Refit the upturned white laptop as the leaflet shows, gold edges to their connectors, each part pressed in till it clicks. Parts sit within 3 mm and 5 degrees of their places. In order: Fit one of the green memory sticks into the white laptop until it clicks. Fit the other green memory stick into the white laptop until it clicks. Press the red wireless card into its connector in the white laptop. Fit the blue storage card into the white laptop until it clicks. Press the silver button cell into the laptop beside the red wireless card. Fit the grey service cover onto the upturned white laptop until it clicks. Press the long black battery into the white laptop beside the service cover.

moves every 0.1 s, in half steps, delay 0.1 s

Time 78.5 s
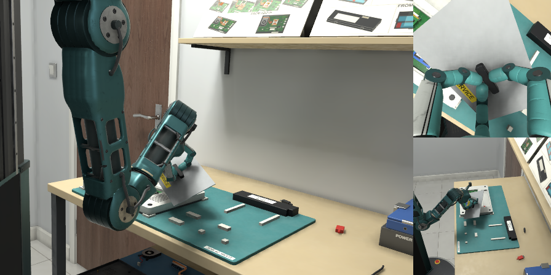C510 R480573528517582555589512455009t500491637i517510636m491505632e459568441

R372504601484462504500
R379518596467472509500
R392532586452480509500
R426548562442488506500
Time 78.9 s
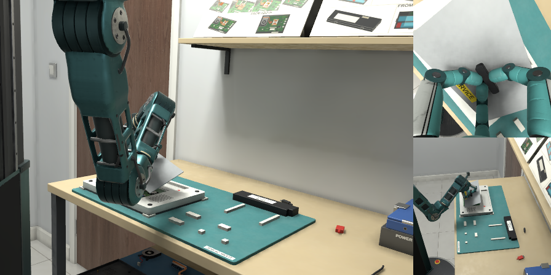C510 R454576547502590544597509478009t500491637i517510636m492505632e459563460

R457560539436494502500
R481560518446498500500
R494550507463500500500
R500532500483502500500
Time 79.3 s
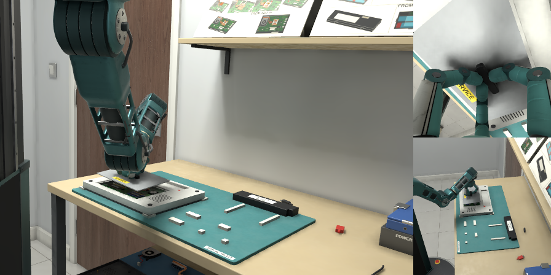C510 R446588554499600505598502480009t500491637i517510637m492505632e457550483

hold
R499500498500500500500t500506495i489494493m503499498
Rt500505496i491495495m501500500
hold
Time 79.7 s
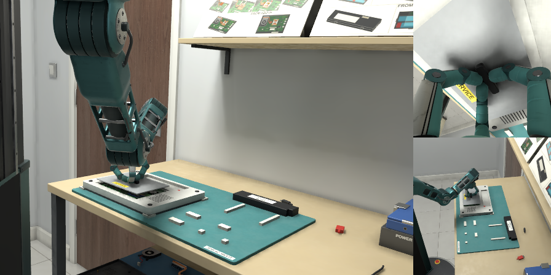C510 R446591553499600500598501480009t500491637i517510636m491505633e457548485

R500504500501500502500
R499512498501500504500
R499516498
R499516498
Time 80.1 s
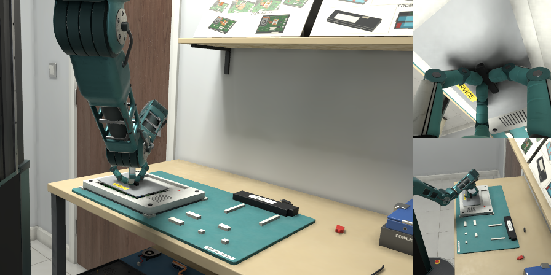C510 R446593553498600501598502480009t500491637i517510637m491505633e458549485

R500512500
R500508500
Rm501499499
Rt500506495i490494494m502499498
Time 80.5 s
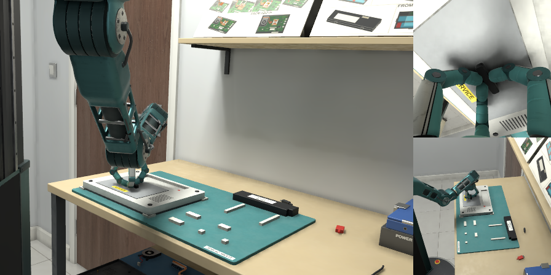C510 R446594553498600501598502480009t500491636i517510636m491505633e458549485

Rt500507495i489493493m503498498
Ri488493493
R502506499
R502512499
R502522499
R502532499
R502540499
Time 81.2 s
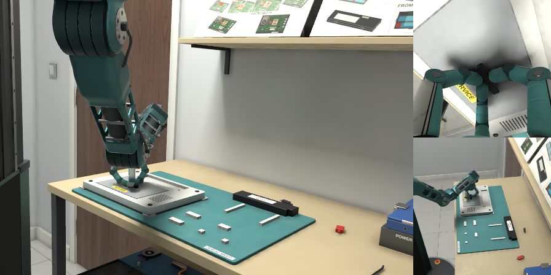C510 R446595553498600502598503480009t500492636i518510636m492505632e458549484

R502542499
R501538497
R502524499
R502506499
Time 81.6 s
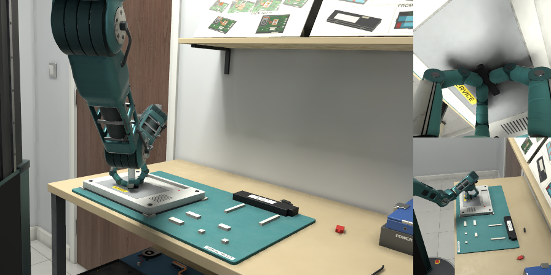C510 R446595553498600504598503480009t500491634i518510634m492505632e457549484

R502502499
R502502499
hold
hold
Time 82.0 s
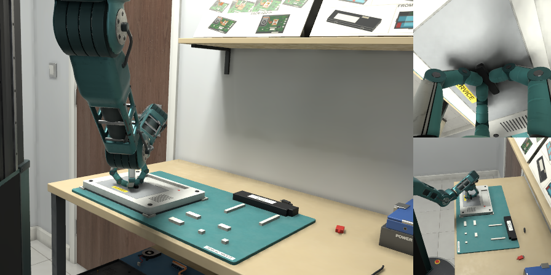C510 R446595553498600502598502480009t500492636i518510636m492505633e457549484

R502516499
R502526499
R502538499
R502546499
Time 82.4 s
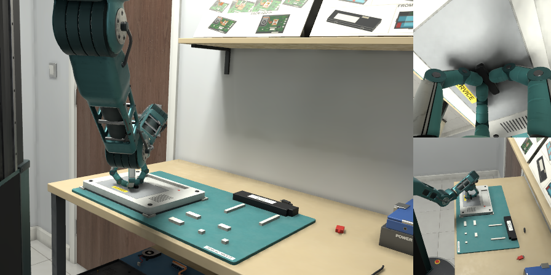C510 R446595553498600503598503480009t500492635i518510635m492505632e458549484

R502546499
R501506508498500501500
hold
hold
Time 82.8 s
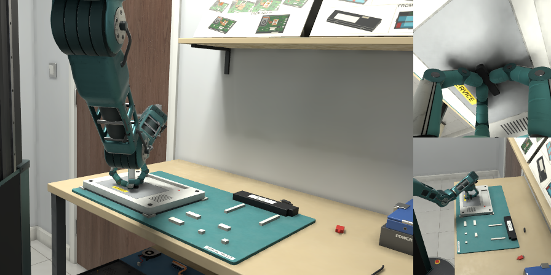C510 R446595553498600504598503480009t500492635i518510635m492505632e457550484

R501508508
hold
hold
R501506508
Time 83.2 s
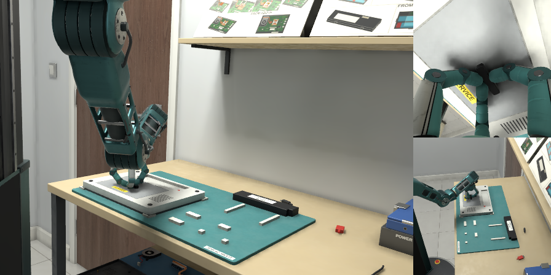C510 R446595553497600504598503480009t500492635i518510635m492505633e457550484

Ri488493494
Rt500501497i492495496m499501499
Rt500490501i499499499m491505502
Rt500483502i504502501m486508504
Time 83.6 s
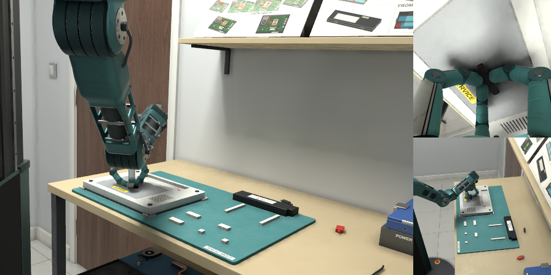C510 R446595553497600503598503480009t500491635i518510635m492505632e458550484

Rt500483502i505503502m487508504
Rt500486502i507504502
Rt500490502m493504503
Rt500493501i505503502m494504503
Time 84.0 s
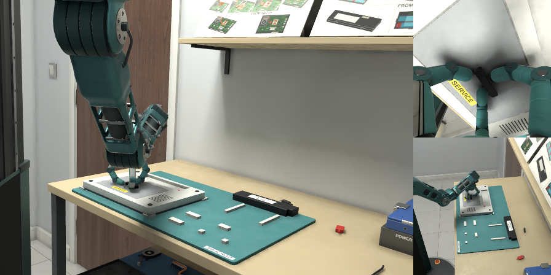C510 R446595555497600504598503480030t500475636i520512635m481511634e458549484

Rt500491502i501501501m497502502
Rt500499501i495497498m503498499
Rt500505499i491495496m508496497
Rt500508498i489494494m509495495
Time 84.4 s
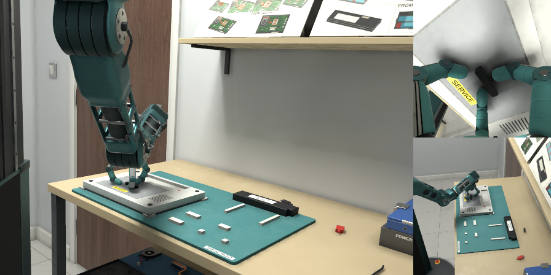C510 R445595555497600503598503480036t500468636i521512635m480512635e458549485

R501504497t500507497i493496496m507496496
R501488497t500505498i494496499m506497499
R501468497t500501500i497498501m502499502
R500456500t500498503i508505504m490506505
